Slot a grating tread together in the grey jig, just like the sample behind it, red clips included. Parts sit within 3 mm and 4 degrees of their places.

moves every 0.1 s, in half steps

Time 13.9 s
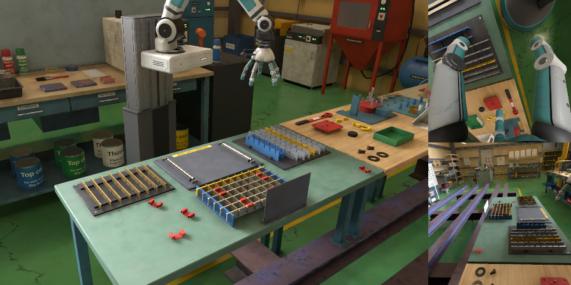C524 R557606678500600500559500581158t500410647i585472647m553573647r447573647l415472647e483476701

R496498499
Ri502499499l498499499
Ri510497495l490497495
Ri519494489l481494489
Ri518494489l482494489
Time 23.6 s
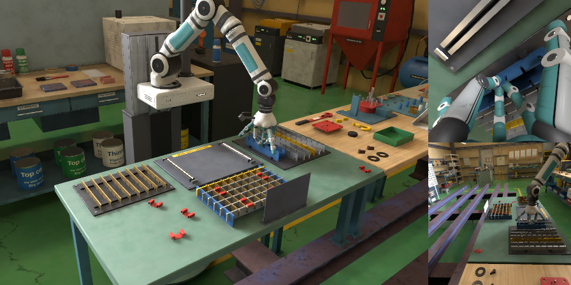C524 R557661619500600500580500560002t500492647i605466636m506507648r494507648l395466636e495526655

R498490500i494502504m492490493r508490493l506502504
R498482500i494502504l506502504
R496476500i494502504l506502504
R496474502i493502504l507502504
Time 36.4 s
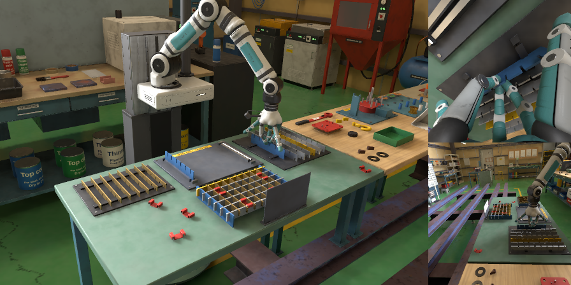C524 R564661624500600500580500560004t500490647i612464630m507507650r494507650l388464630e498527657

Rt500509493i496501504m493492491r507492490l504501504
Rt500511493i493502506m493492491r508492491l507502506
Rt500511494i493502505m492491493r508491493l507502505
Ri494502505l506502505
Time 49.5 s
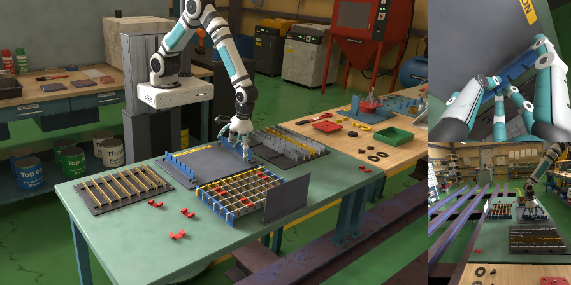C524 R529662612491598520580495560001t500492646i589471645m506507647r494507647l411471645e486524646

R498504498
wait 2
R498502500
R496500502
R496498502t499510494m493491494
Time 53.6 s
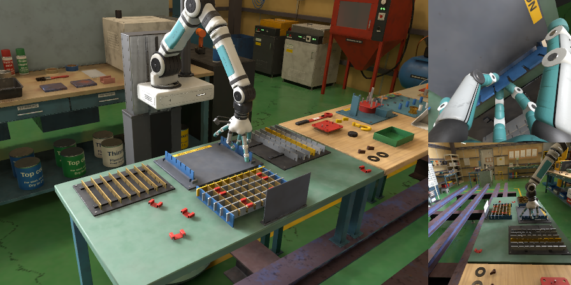C524 R529663612494599516580495560016t500484647i607465634m510513647r490513647l393465634e484522647

R504450504l496499496
R514446509498500500500
R541454520494500498500
R569466533492500496500i501500499
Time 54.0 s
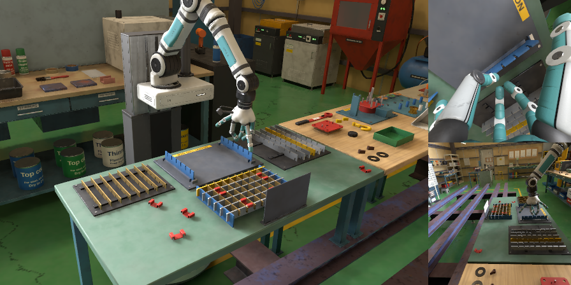C524 R533652614495599513580496560016t500485647i612464630m510513647r491513647l388464630e482518653

R586480541492502496500
R592492545490502496500
R592504545490500494500
R592512543490500494500
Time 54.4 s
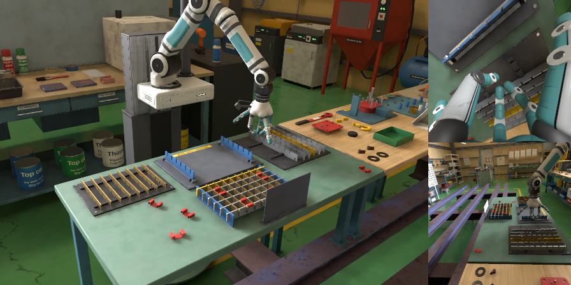C524 R554650623497600506580499560016t500485647i613464629m510513647r491513647l388464629e489520659

R582526539492500494500
R569538533492502494500
R541536520
R514526509498500498500
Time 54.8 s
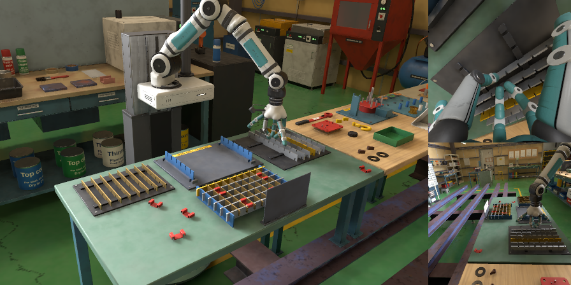C524 R569657630499600500580501559016t500485647i613464629m510513647r491513647l388464629e499527661

R500514502
R498506500
R498502498
hold
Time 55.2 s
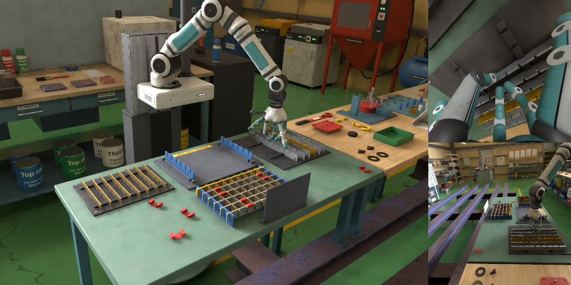C524 R570660630500600500580500560016t500485647i613464629m510513647r491513647l388464629e501528660

hold
hold
hold
R496508502
R496520504t500502500m499499500r501498500
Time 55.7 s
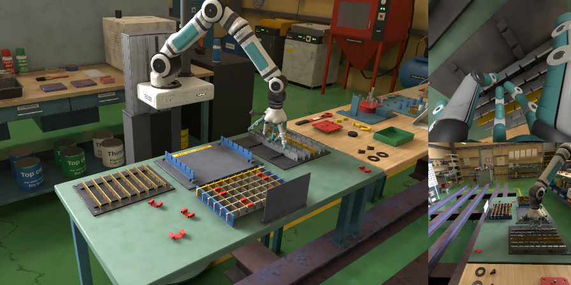C524 R569661630500600500580500560016t500485647i613464629m510513647r491513647l388464629e501528660

R498524504t500505500m497496500r503496500
R498522502t500505500m497496500r503496500
Rt500505500m497496500r503495500
Rt500505500m496495500r504495500
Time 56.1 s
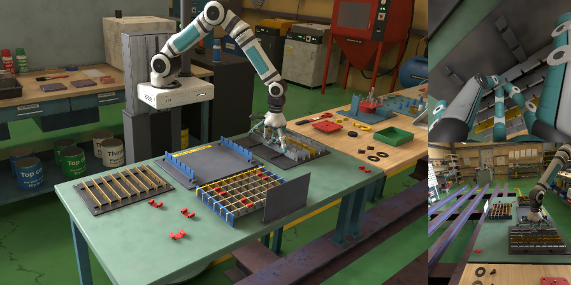C524 R570665631500600500580500560006t500490647i613464629m507509647r493509648l388464629e503531660

R496498500t500505500m496495500r504494501
Rt500500499m495494501r503496500
Rt500505497i499500501m496496497r504495496l500500501
Rt500510494i497501503m494493493r506492493l503501503
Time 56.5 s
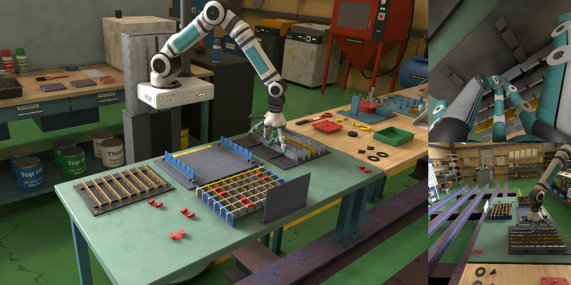C524 R569665631500600500580500560003t500490647i612464629m506507649r493507649l387464629e503530660

Rt500513492i495502505m492491490r508491491l506502505
Rt500512493i494502505l506502505
Ri494502505l506502505
R498494500i494502505m493491493l506502505
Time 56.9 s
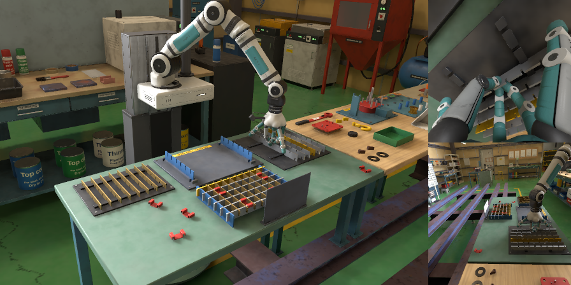C524 R569666631500600500580500560002t500492646i606466635m506507647r494507648l395466635e503531660

R498486500i494502504l506502504
R498474500i494502504l506502504
R498464500i493502504l507502504
R498458500i493502504l507502504
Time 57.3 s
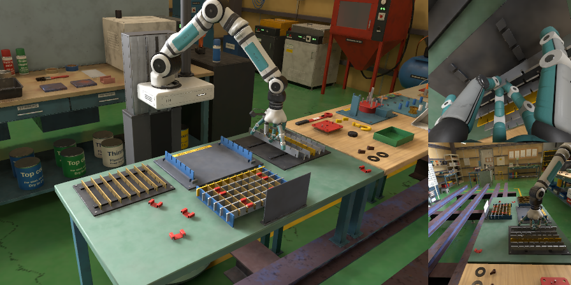C524 R570660630500600500580500560002t500492646i598468640m506507647r494507648l402468640e501528660

R496464500i493502504l507502504
R498474500i494502503l506502503
Ri494502503l506502503
R498494500l504501502
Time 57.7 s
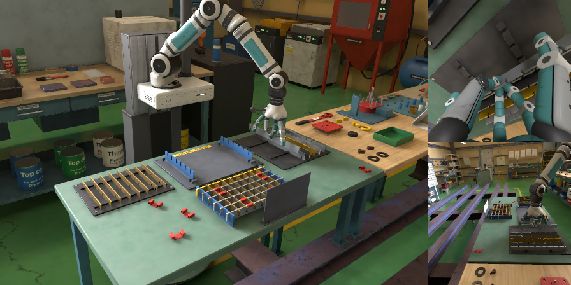C524 R570656630500600500580500560002t500492646i591471644m506507647r494507648l410471644e499526661

hold
hold
R496492498
R494486496500502500500
R486480491500508498500
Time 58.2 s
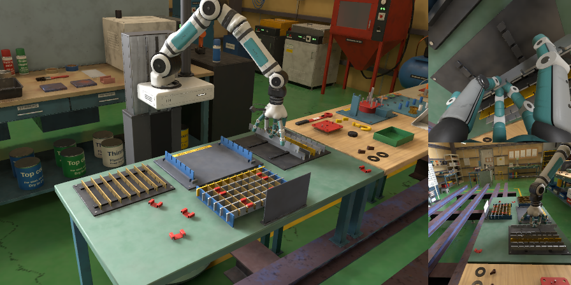C524 R569656630500600500580500560002t500492646i589471645m506507647r494507648l411471645e498526661

R479476483500514498500
R469472473500522500500
R463470465500528500500
R456474460500532500500
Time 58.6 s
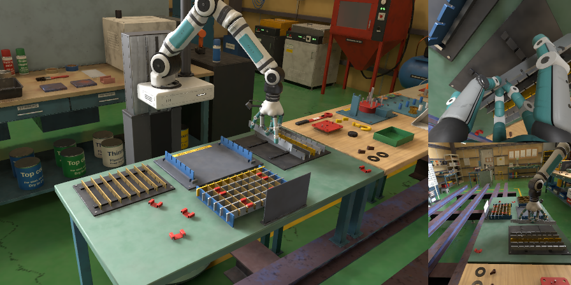C524 R565651625500600500588500548002t500492646i589471645m506507647r494508648l411471645e493522660

R452478458502534500500
R452482456502536500500
R452484456500536500500
R450488456498536500500
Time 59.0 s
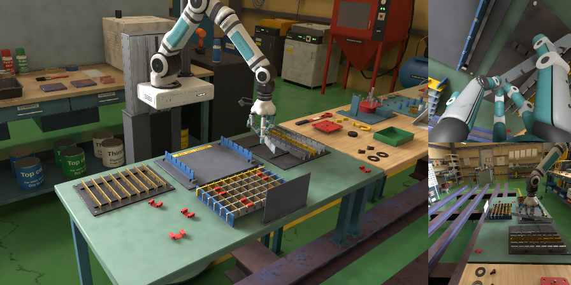C524 R554647615501600501598499520002t500492646i589471645m506507647r494507648l411471645e487519657

R450490456498536498500
R450492454500536498500
R452492454500536500500
R452494456500536500500
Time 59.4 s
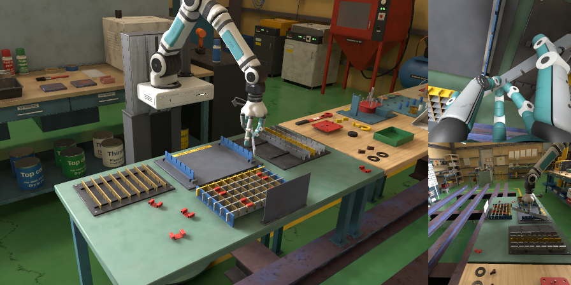C524 R543646604502600500600498493002t500492646i589471645m506507647r494507648l411471645e481517654

R452494456500536500500
R450494456500536500500
R450496456498536500500
R452500456498536500500
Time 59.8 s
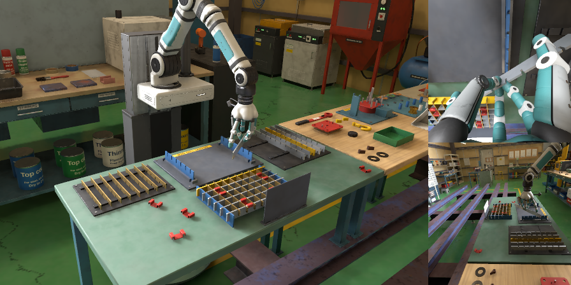C524 R534645596502600500595498469002t500492646i589471645m506507647r494507648l411471645e477517651

R452500456500536500500
R452502454500536500500
R450502454498536500500
R452506456498536500500
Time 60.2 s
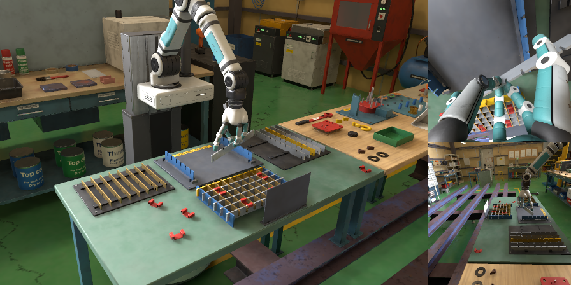C524 R523647584502600498581498441002t500492646i589471645m506507647r494507648l411471645e474518647

R454508458498534498500
R459512464500530500500
R465514469500526500500
R473514477498518500500t500510494
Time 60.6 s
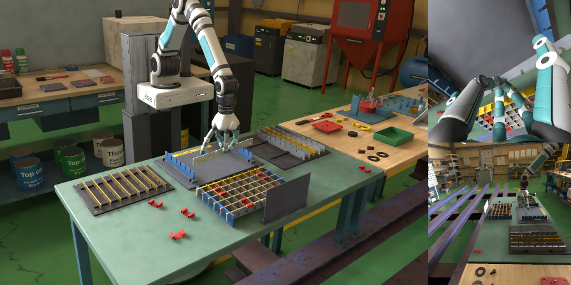C524 R514650576502600498565497424002t500492646i589471645m506507647r494507648l411471645e472520642

R481510485498512500500
R490508494
R496504498500502500500
R498500500
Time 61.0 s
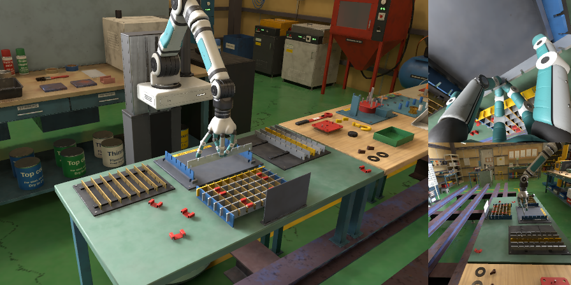C524 R512652574502600497560497420002t500492646i589471645m506507647r494507648l411471645e472521640

hold
hold
hold
hold
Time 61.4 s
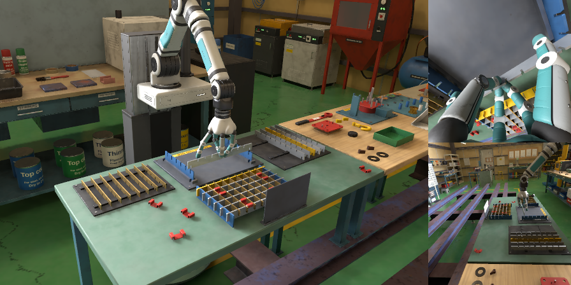C524 R512652574502600497560497420002t500492646i589471645m506507647r494507648l411471645e472521640

R500498502
hold
R500498502498500500500
hold
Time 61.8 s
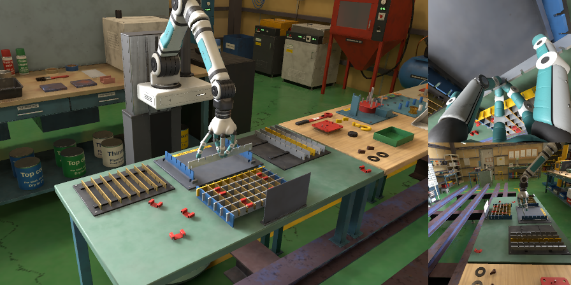C524 R512653574501600497560497420002t500492646i589471645m506507647r494507648l411471645e472521640

R498496500
hold
hold
hold
